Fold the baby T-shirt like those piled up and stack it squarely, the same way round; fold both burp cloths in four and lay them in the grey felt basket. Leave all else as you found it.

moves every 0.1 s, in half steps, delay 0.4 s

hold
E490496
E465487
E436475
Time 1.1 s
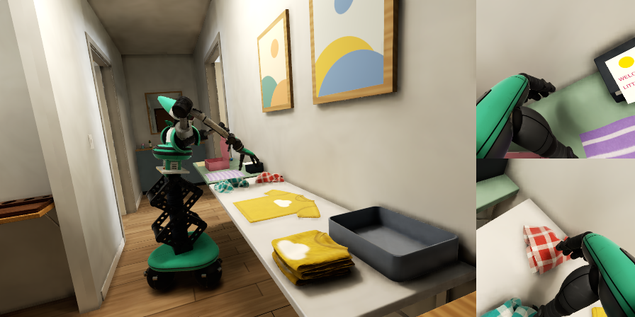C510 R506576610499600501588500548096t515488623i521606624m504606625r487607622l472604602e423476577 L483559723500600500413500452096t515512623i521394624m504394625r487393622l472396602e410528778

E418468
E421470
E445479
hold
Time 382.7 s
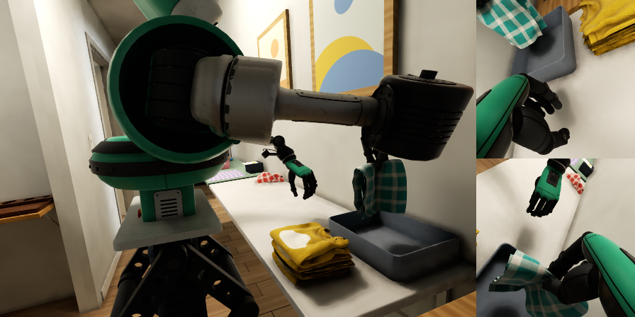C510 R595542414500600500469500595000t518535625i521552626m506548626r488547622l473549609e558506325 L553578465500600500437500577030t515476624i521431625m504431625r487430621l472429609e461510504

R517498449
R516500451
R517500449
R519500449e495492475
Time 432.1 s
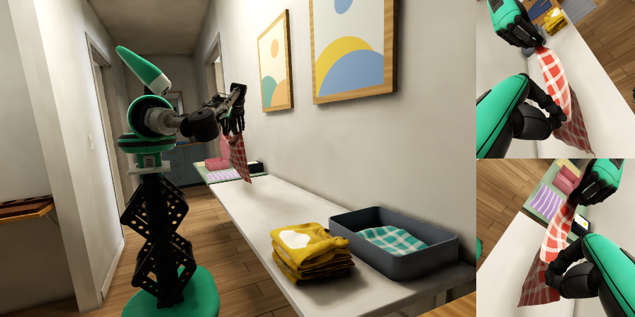C510 R493515544501600500477500597000t516542624i522549624m508552626r487547622l473549609e470504454 L475515599500600500460500592000t511455623i521454624m510443628r487453622l472451609e403494667

hold
hold
hold
hold
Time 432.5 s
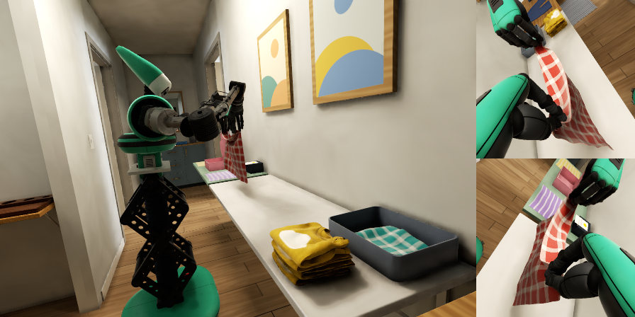C510 R492514544500600500477500597000t516542624i522549624m508552626r487547622l473549609e470503454 L474514598500600500460500592000t511455623i521454624m510443628r487453622l472451609e403493667

hold
hold
hold
hold
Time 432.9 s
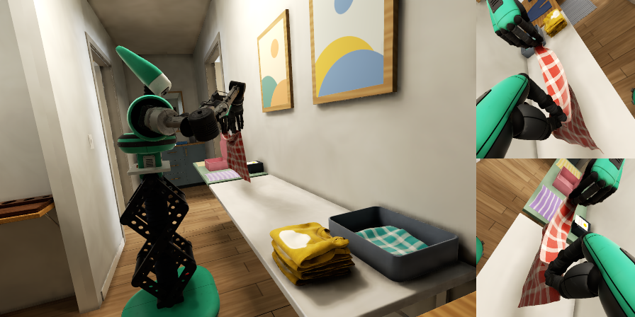C510 R492514544500600500477500597000t516542624i522549624m508552626r487547622l473549609e470503454 L474514598500600500460500592000t511455623i521454624m510443628r487453622l472451609e403493667

hold
hold
hold
hold
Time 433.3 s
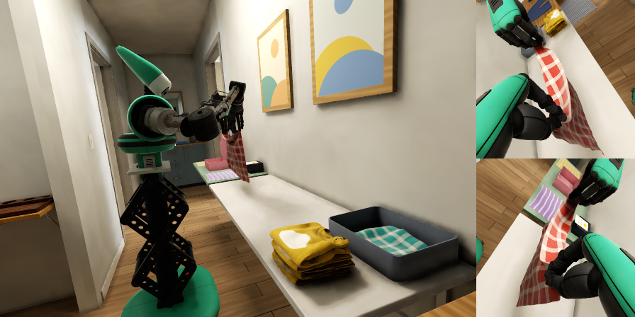C510 R492514544500600500477500597000t516542624i522549624m508552626r487547622l473549609e470503454 L474514598500600500460500592000t511455623i521454624m510443628r487453622l472451609e403493667

hold
hold
hold
hold
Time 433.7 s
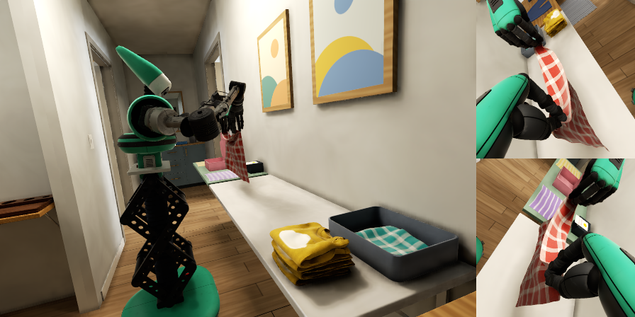C510 R492514544500600500477500597000t516542624i522549624m508552626r487547622l473549609e470503454 L474514598500600500460500592000t511455623i521454624m510443628r487453622l472451609e403493667

hold
hold
hold
hold
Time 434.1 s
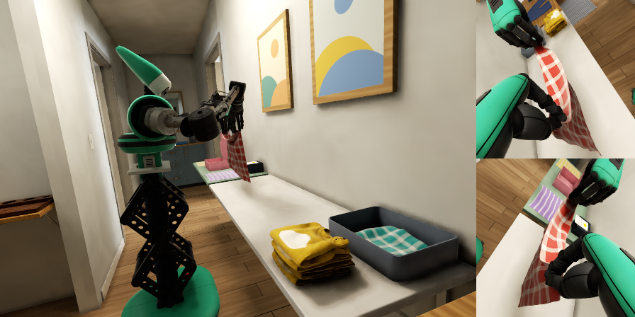C510 R492514544500600500477500597000t516542624i522549624m508552626r487547622l473549609e470503454 L474514598500600500460500592000t511455623i521454624m510443628r487453622l472451609e403493667

hold
R495510496 L494510500500502500500
R492524493 L489524503
R491538490 L486538504500502500500
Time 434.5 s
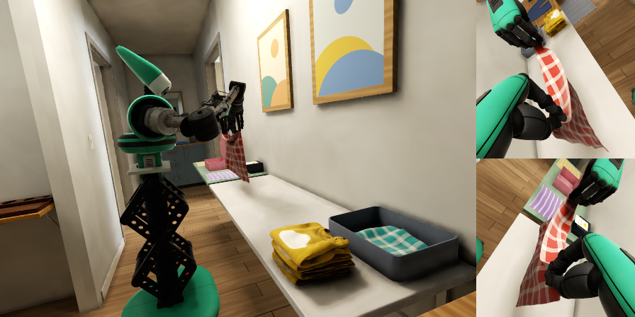C510 R492514544500600500477500597000t516542624i522549624m508552626r487547622l473549609e470503454 L474514598500600500460500592000t511455623i521454624m510443628r487453622l472451609e403493667

R491548490502498501500 L488548504500502500500
R496552492 L492552504
R501552496500498500500 L499552504500502500500
R510550501 L509550503
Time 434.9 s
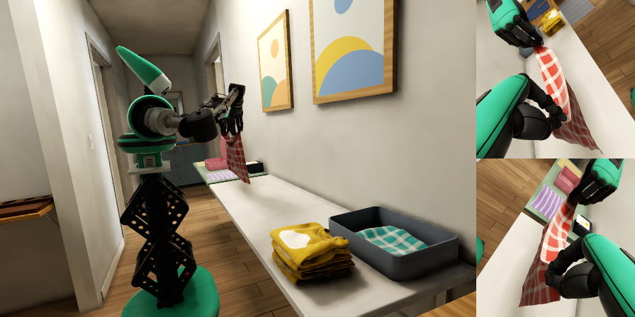C510 R491518543500600499477501597000t516542624i522549624m508552626r487547622l473549609e469504452 L473518599500600500461500592000t511455623i521454624m510443628r487453622l472451609e402494667

R521548505 L521550507
R528546510 L528546510
R530546510 L530544510e512508496
R532542511 L532542511
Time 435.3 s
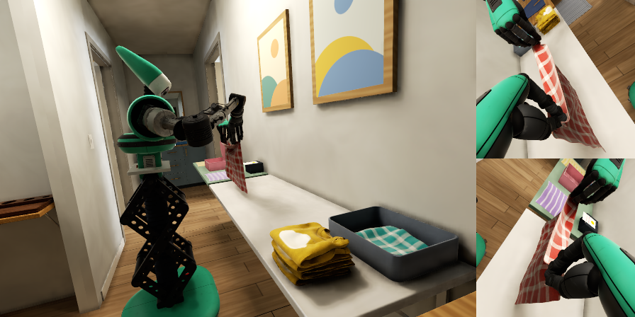C510 R490529542500600500476500597000t516542624i522549624m508552626r487547622l473549609e465507449 L472529599500600500463500593000t511455623i521454624m510443628r487453622l472451609e398498668

R534538511e509510518 L534538511
R536536512e510508520 L536538512
R540536513e511512523 L540536513
R540536513 L542536514
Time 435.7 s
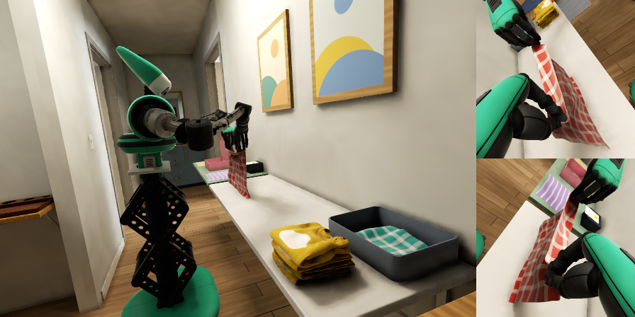C510 R497539544500600500476500597000t516542624i522549624m508552626r487547622l473549609e466511451 L478539601500600500463500593000t510455623i521455624m510443628r487453622l472451609e400502667

R542532514 L542534514
R542532514 L542532514
R542530512 L542530514
R542528512 L542530514
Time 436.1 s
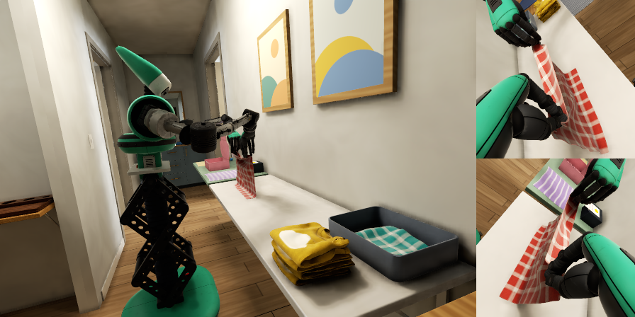C510 R505548547499600500476500597000t516542624i522549624m508552626r487547622l473549609e468514455 L486548604500600500463500593000t511455623i521455624m510443628r487453622l472451609e405504665

R542530514 L542530514
R544530515 L542530514
R544528515 L544528515
R544526515 L544526515
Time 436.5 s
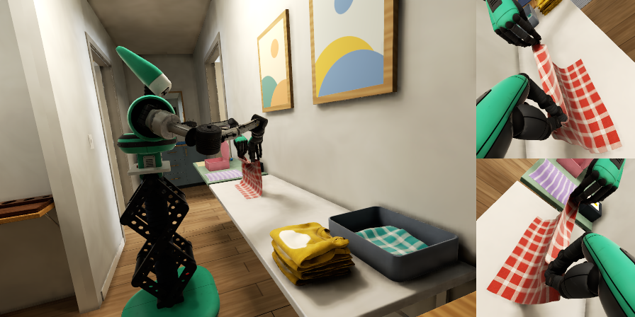C510 R514555550499600500476500597000t516542624i522549624m508552626r487547622l473549609e471517462 L496555607499600500463500593000t511455623i521455624m510443628r487453622l472451609e411508661

R544526515 L544526515
R546526513 L546526515
R546524513 L547526516
R547522516 L547524516
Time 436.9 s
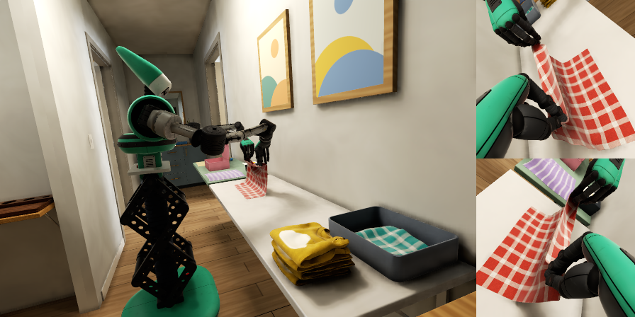C510 R524561553499600500476500597000t516542624i522549624m508552626r487547622l473549609e474519471 L505561610499600500463500593000t511455623i521455624m510443628r487453622l472451609e418511655

R546522515 L546522515
R538516513 L538516513
R527510509 L527510509
R513504504 L513504504
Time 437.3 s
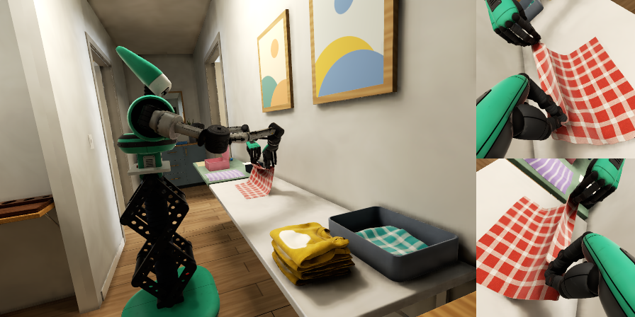C510 R534567556499600500476500597000t516542624i522549624m508552626r487547622l473549609e477519482 L515567614499600499463500593000t511455623i521455624m510443628r487453622l472451609e426512647

hold
L498498499503500499500
hold
hold
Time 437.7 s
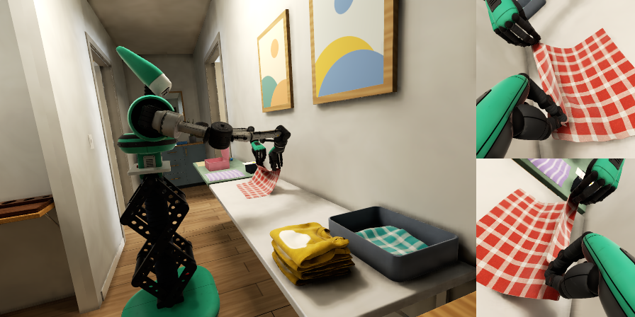C510 R541571559499600500476500597000t516542624i522549624m508552626r487547622l473549609e479516495 L523571616499600499463501593000t511455623i521455624m510443628r487453622l472451609e435512636

L500500500
hold
hold
hold
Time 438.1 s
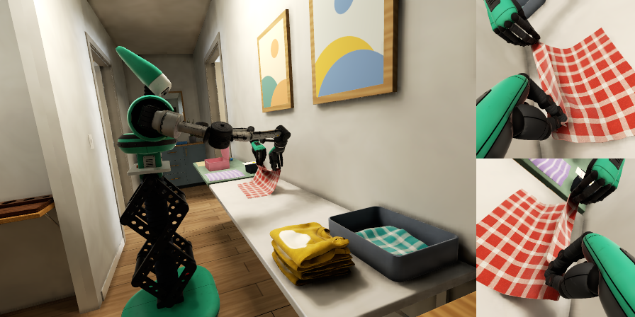C510 R541571559500600500476500597000t516542624i522549624m508552626r487547622l473549609e479516495 L523571616500600500463500593000t511455623i521455624m510443628r487453622l472451609e435512636

hold
R492500497 L496500499500502500500
R481500494500502500500 L492500499500506500500
R470502490500504500500e491516444 L484500497500508500500
R461504489500506500500e489516439 L479502495500510500500e488500517
R460504489500506500500 L476504496500510500500
R461504491500504500500 L476504496500508500500
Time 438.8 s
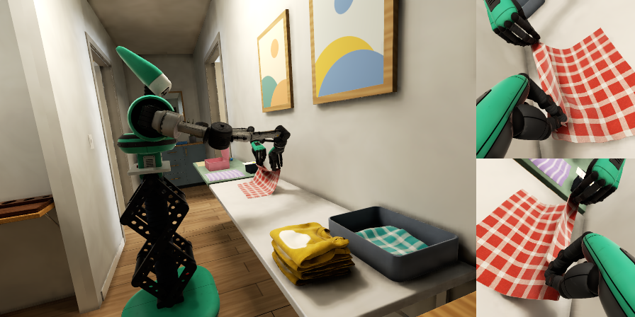C510 R540571559500600500476500597000t516542624i522549624m508552626r487547622l473549609e479516494 L522571616500600500464500593000t511455623i521455624m510443628r487453622l472451609e435512636

R461508491 L474508496499506502500
R463508492502502501500 L474508496497504501500
R465510490 L471510492
R467516491 L468516494
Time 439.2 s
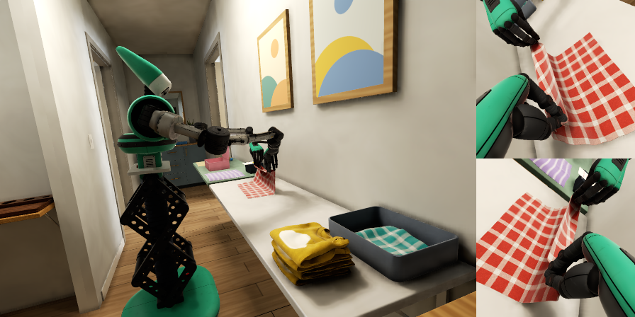C510 R533571556501600500480500598000t516542624i522549624m508552626r487547622l473549609e476520482 L518572615500600500471500596000t511455623i521455624m510443628r487453622l472451609e432512639

R466520493 L466520493
R466524493 L466524493
R468528494 L466526493
R471528492 L468528494
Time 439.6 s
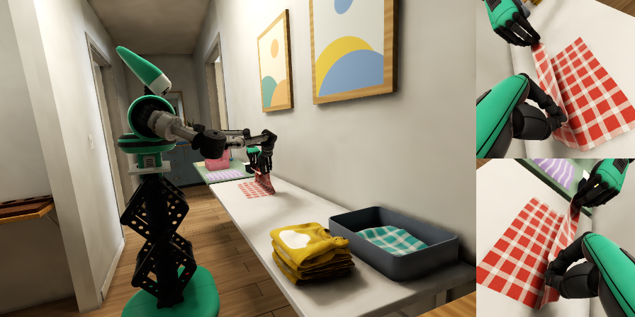C510 R525574554501600500482500598000t516542624i522549624m508552626r487547622l473549609e473523474 L512574614500600500473500596000t511455623i521455624m509443628r487453622l472451609e428515644

R471526492 L470526494
R471528492 L471528492e480506515
R473530493 L473530493
R474530496 L474530496
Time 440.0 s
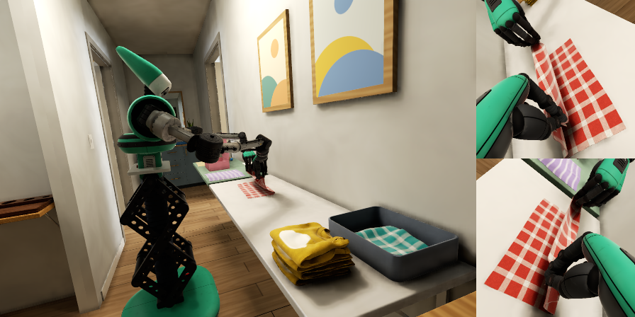C510 R518579553500600500482500598000t516542624i522549624m508552626r487547622l473549609e470525468 L505579612500600500473500596000t511455623i521455624m510443628r487453622l472451609e421518649

R476530496 L474530496
R477532494e491504490 L477530494
R479534495e492504491 L479534495
R480532496 L480532496
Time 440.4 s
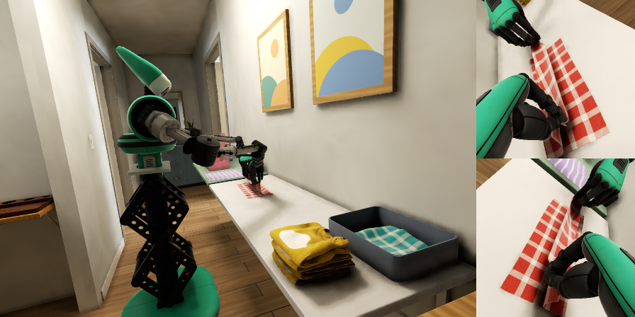C510 R512586551500600500482500598000t516542624i522549624m508552626r487547622l473549609e467528465 L499586611500600500473500596000t511455623i521455624m509443628r487453622l472451609e417520652

R484528497 L484528497
R491518497 L492518499
R494510498 L494510500
L498502499
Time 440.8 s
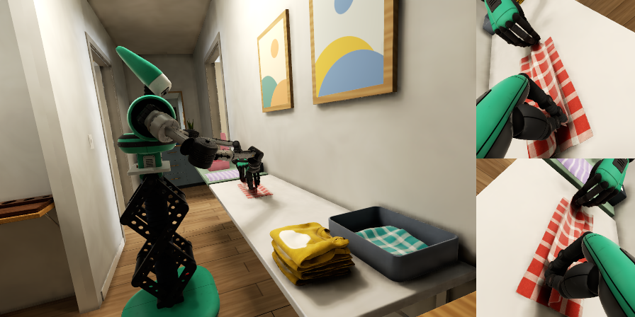C510 R507593551500600500482500598000t516542624i522549624m508552626r487547622l473549609e464529462 L494593610500600500473500596000t511455623i521455624m509443628r487453622l472451609e413523653

hold
hold
hold
R496502499 L494500498501502498500
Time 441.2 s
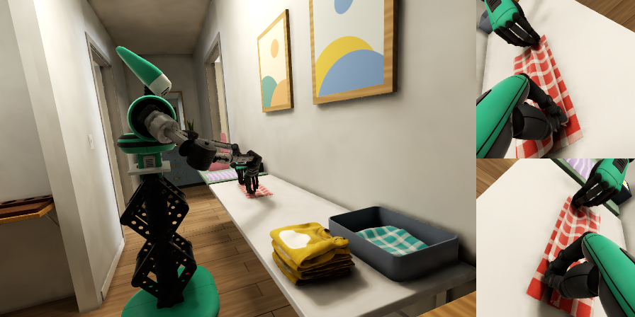C510 R505596550500600500482500598000t516542624i522549624m508552626r487547622l473549609e463530462 L492597610500600500473500596000t511455623i521455624m509443628r487453622l472451609e412525653

R492504497 L490502499
R490504499 L490506499
R490506499 L491506497
R492508497 L491508497
R492508497499500502500 L492508499
hold
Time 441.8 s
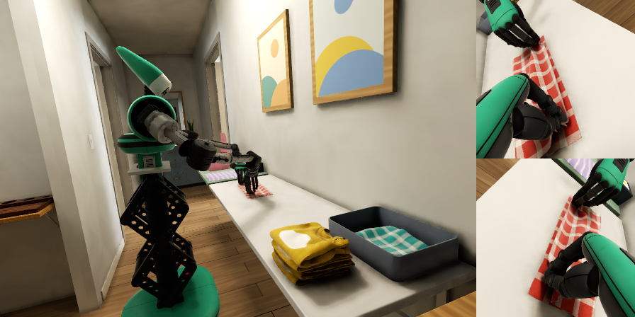C510 R504597550500600500482500598000t516542624i522549624m508552626r487547622l473549609e463531461 L491597609500600500474500596000t511455623i521455624m509443628r487453622l472451609e411525654

L498502499
hold
hold
R501500498t504538478i497483491m497486493r500501500 L499498502t509465480
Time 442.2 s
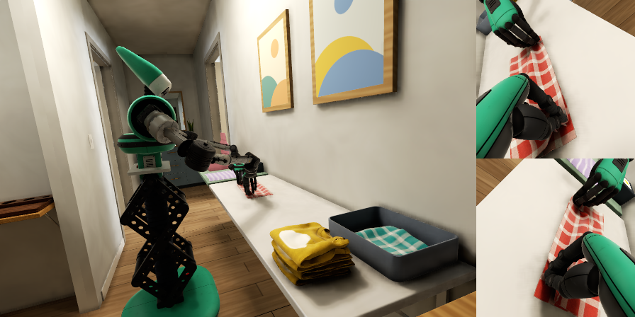C510 R502599549500600500482500598000t516542624i522549624m508552626r487546622l473549609e462531461 L489599609500600500474500596000t511455623i521455624m509443628r487453622l472451609e409525654

R501500496t502526487i498491495m497492495r500506500l498505501 L499498504t507476488i499506497m495512493r500495501l499495501
R500500494t500501497i499507500m497505498r499515501l498515501 L498498506t505500498i500490501m496500496r500489500l498487501
R500500494t499483500i500514501m498513499r499518500l500520500 L498498506t505519501i500479502m497489498r500481500l500481500
R500498494t500479501i500514501m499513499r501512500 L500498506502500501500t507522502i500479502m499487499
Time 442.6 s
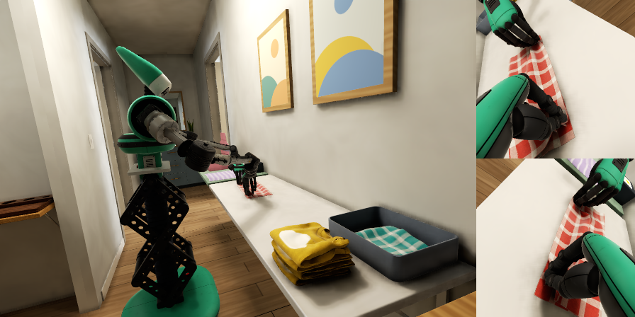C510 R502599549499600500482500598000t516542624i522549624m508552626r487546622l473549609e462531461 L489599609500600500474500596000t511455623i521455624m509444628r487453622l472451609e409525654

R501498492i500514501m499513500r501509499 L499498508t506523502i500479500m498489499r501489500l501493499
R501500492499500497500t500493500m499506500r501506500l500504499 L497498508t501508500i500492499m499496499r501494500l501495499
R503500492t500499500 L497500508t500501500i500498500
Rl500502500 L498500506t499497500r500499500
